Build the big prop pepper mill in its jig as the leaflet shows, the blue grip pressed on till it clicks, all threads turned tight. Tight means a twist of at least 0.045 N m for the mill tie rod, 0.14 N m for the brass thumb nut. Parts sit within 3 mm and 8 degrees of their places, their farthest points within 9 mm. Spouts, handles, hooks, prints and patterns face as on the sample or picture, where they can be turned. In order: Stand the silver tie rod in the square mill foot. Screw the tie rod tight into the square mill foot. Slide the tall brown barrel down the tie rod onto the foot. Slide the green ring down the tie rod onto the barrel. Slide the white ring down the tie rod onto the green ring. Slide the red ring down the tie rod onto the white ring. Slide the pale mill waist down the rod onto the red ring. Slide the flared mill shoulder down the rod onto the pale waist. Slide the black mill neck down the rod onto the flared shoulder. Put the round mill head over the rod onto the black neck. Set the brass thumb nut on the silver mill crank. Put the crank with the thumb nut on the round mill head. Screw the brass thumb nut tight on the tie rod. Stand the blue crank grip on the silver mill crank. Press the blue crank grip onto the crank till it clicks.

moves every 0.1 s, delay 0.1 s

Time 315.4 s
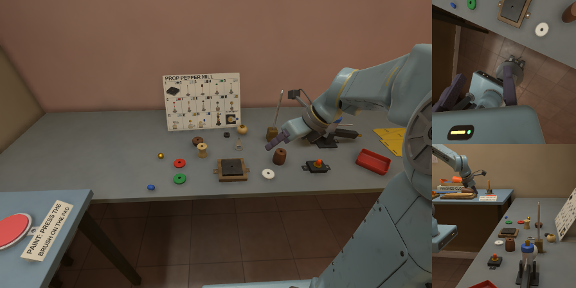C541 R549593358458588523578522559072e548520272

hold
R500497500
R500491500e500491500
R500483500e500482500
R500476500e500478500
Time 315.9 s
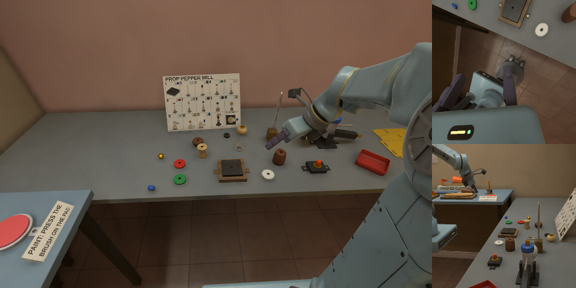C541 R549593358458588523578522559072e548520272

R500474500e500479499
R500478500e500480499
R500480500e500480500
R500482500e500480501
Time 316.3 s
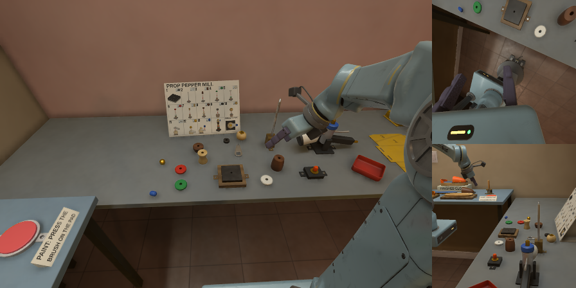C541 R549591358458588523578522559072e548520271

R500487500e501481502
hold
hold
hold
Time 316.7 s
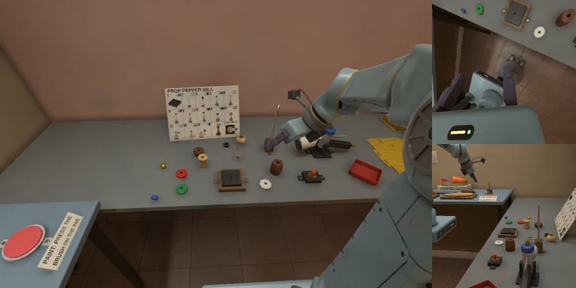C541 R549593358458588523578522559072e548520272

hold
hold
R499504513501502500460
R498510527503505499500
R498516540506510498500
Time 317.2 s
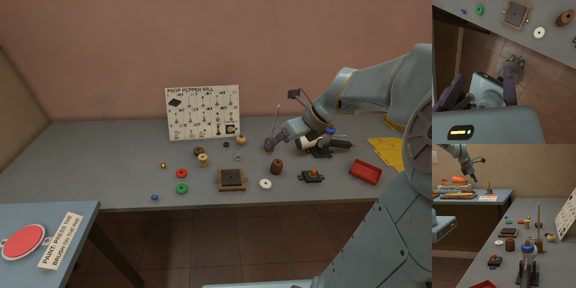C541 R549594362458587525579521557067e549520276

R498519546508514498500
R500520548510516498500
R501521549510517497500e498507531
R502521548510517497500
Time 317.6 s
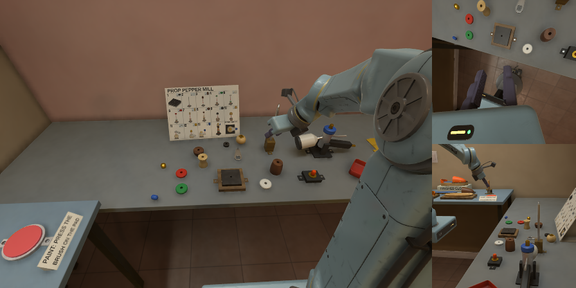C541 R548603381468585543590513542032e550523288

R503522549511517497500
R507523548511517497500
R509523547511517497500
R510524546510517497500
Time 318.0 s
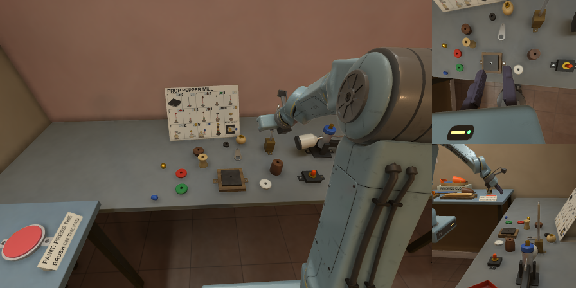C541 R550613402485578561598504519032e549529304

R512525544510517498500
R514528543511517497500
R517531540511517497500
R519533536510517497500e524533540
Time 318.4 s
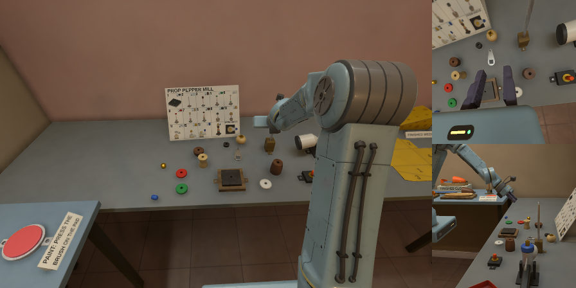C541 R556625420504569573600499494032e556540321

R520534532510517497500e516535539
R520537528511516497500e512538538
R521540524511516497500
R520541520510516497500
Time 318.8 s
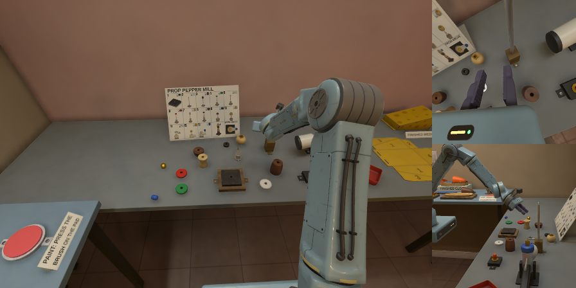C541 R564641433526557578595498470032e561556337

R517538517510515498500
R514528513507510498500
R509518510503505499500
R504507505
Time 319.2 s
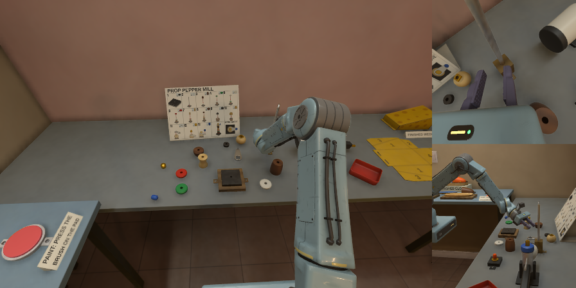C542 R571655440542548577588500453032e560569347

hold
hold
hold
hold
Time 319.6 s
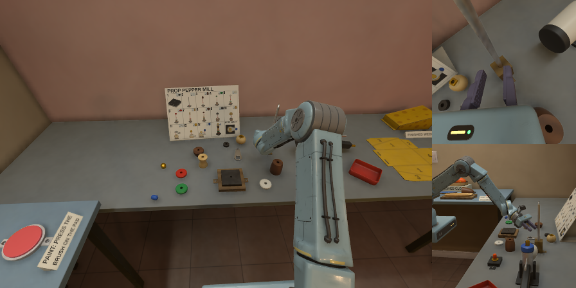C541 R572656440542547577588500452032e561570348

hold
R503500508
R506501516
R508502520
R508502520
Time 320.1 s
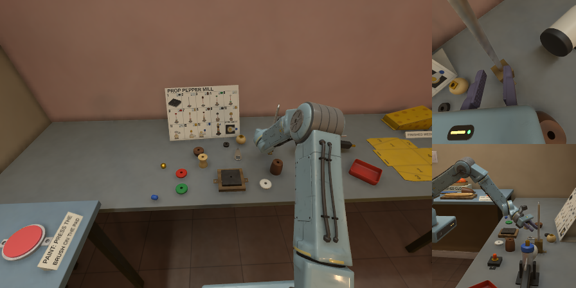C541 R574657445542547577588500452032e561573349

R505501517
R501501513501500500468
R499500507
R499500503500500500500
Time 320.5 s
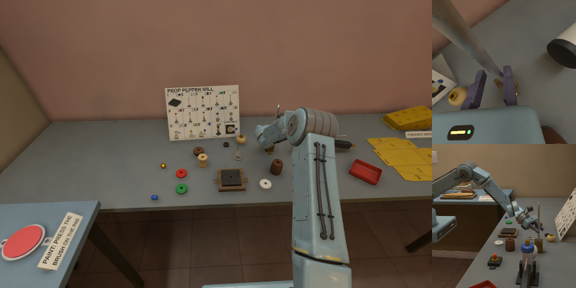C541 R575657452542547578588500452029e560577352

hold
hold
hold
hold
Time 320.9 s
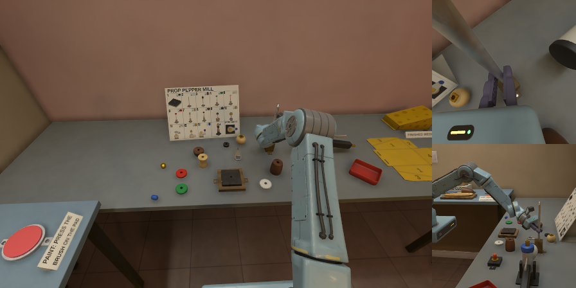C541 R575657452542547577588500452010e560577352

hold
R500488499
R500476499
R500466499
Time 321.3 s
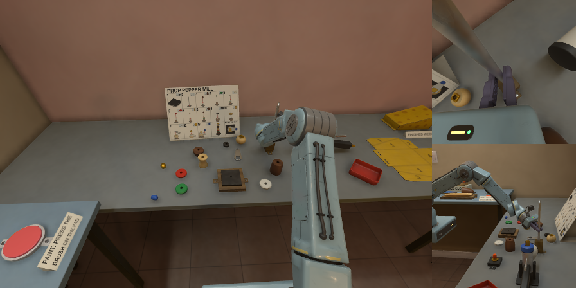C541 R575652452542547578588500452010e559574350

R500465500
R499468499
R496473496500499500500
R487482487500496500500
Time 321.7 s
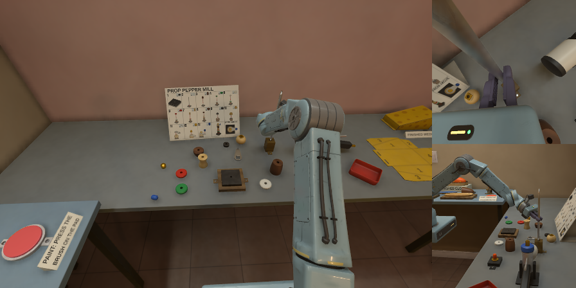C541 R574639451542547578588500453010e558565345

R477489478500493500500
R468496470500491500500
R463501466500490500500
R461505464500489500500
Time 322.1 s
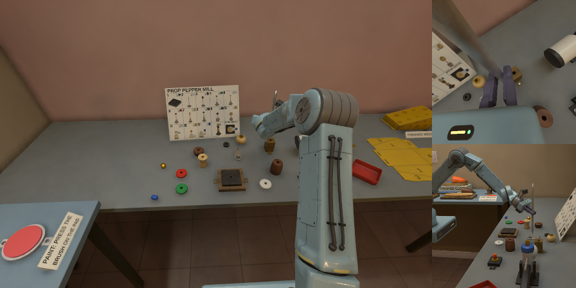C541 R562636439531547583593500464010e558555338

R461507464499488500500
R461508464499488500500
R460509464500488500500
R461510463500488500500e508496494
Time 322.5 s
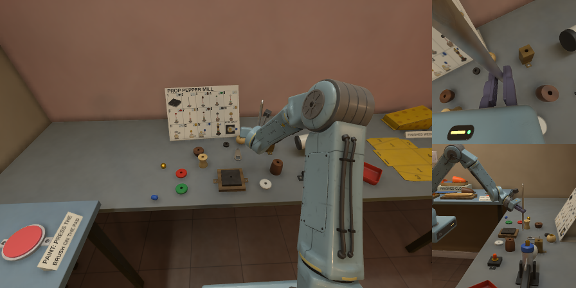C541 R544638424516547587598500482010e558550333

R461511463500488500500e514500497
R462510465500488500500e515504501
R460511465499488500500e515508504
R462512466499488500500e514511507
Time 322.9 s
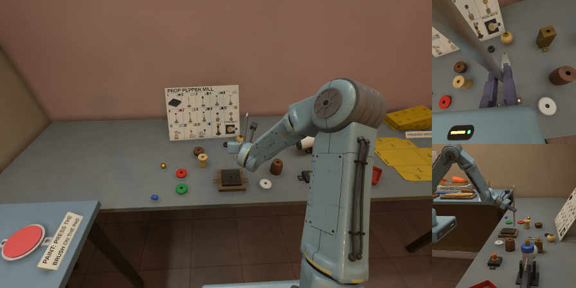C541 R527642408500547588600500500010e564551332

R466513468500489500500e514515511
R476511477500493500500e509514511
R486508487500496500500
R493504495
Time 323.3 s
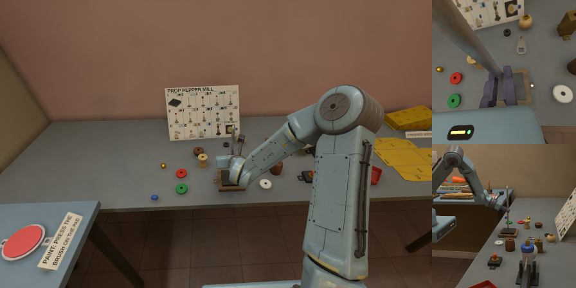C541 R516646398490547588599500511010e567556336

R498502498
hold
hold
hold
R503501504
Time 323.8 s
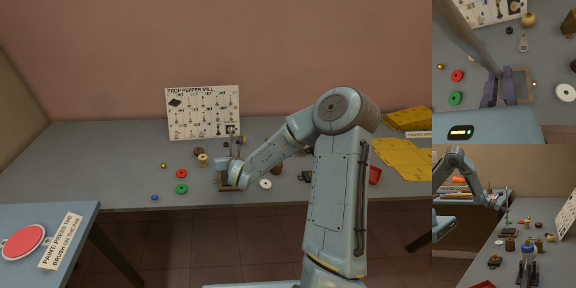C541 R516647397490547588599500512010e567557337

R506502506
R506505505e509507503
R503507502e510512506
R500508501e509513507
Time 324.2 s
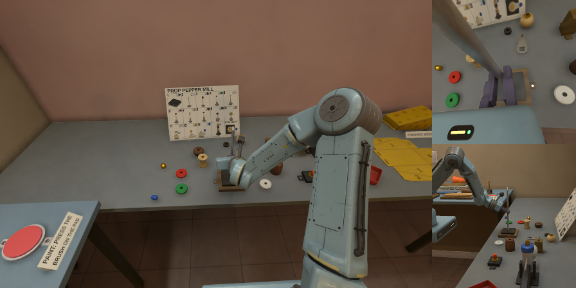C541 R518648399490547588599500511010e570559338

R499507500e508511506
R500510500e506511507
R501512500
R501512500
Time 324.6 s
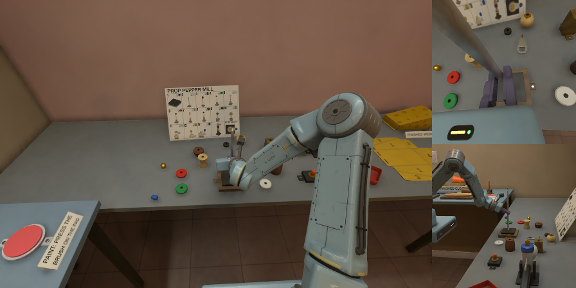C541 R517649399490545589599500512010e572562340

hold
hold
hold
R500501499
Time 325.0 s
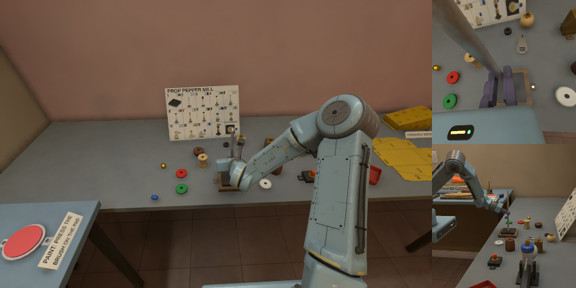C541 R517650399490545589599500512010e572563340

R499493498
R496491497
R494492495
R495497496
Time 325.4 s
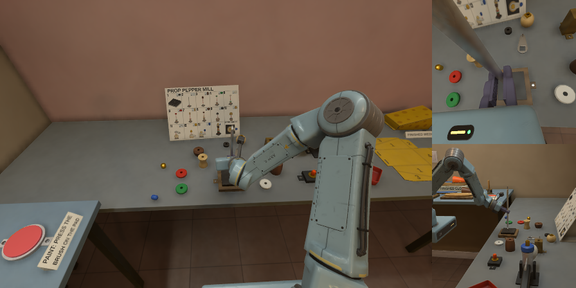C541 R516647398490547588599500511010e570559338

hold
hold
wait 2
R503502504
R506504507501500500500
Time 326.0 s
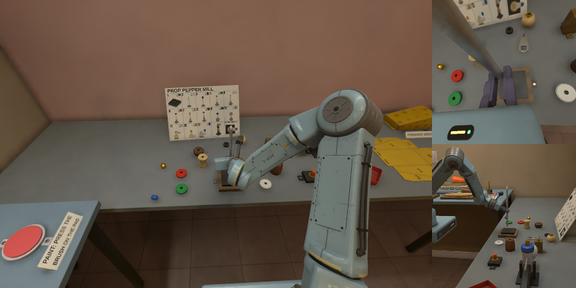C541 R516647397490547588599500511010e570559338

R505506506
R502507502
R500507500
R500507500
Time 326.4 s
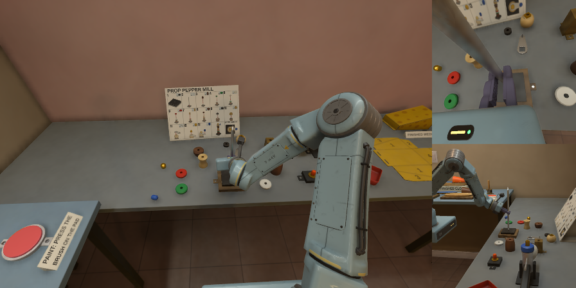C541 R517649399490546588599500511010e572562340

R500507500
R500506500
R500503500
hold
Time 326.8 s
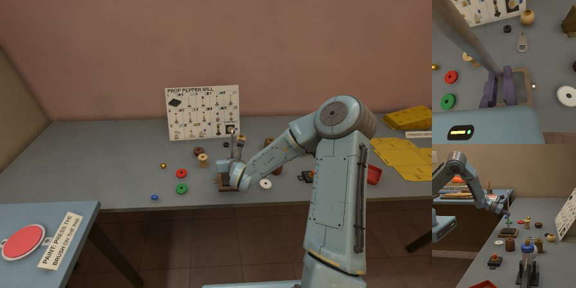C541 R517652399490546588599500511010e572564341

hold
R499501500500500500510
R499501500500500500508
hold
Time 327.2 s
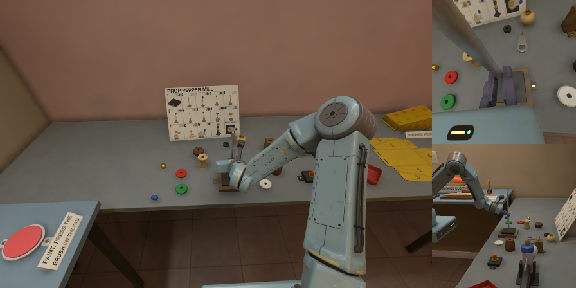C541 R518652399490545589599500511017e572565341

hold
R500498500499499500518
R503488497
R507475495499499500500
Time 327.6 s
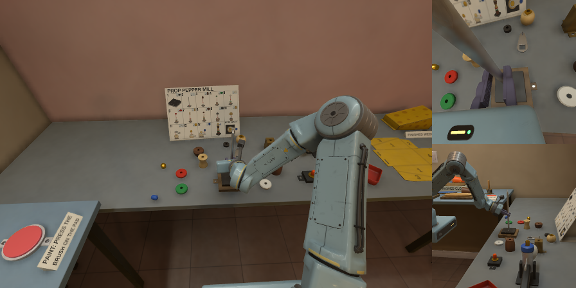C542 R518650399489546588599500512030e573562339

R507461494497496499500
R506453497495493499500
R503455499492491498500e504460453
R501465501490490498500
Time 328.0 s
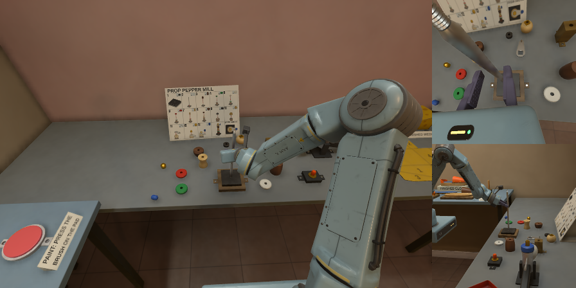C541 R521632398482552583598499521036e574545322

R500472503488489497500
R499478502487490496500
R498484502487491496500
R498490502490493497500
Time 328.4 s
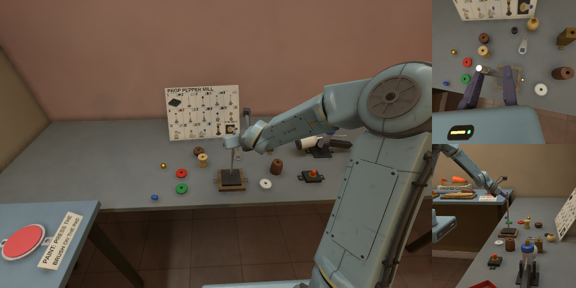C541 R521622398474568569593499536036e564534309

R498493501492495498500
R499495501493496498500
R499495501493496498500
R500496500492496497500e473497498
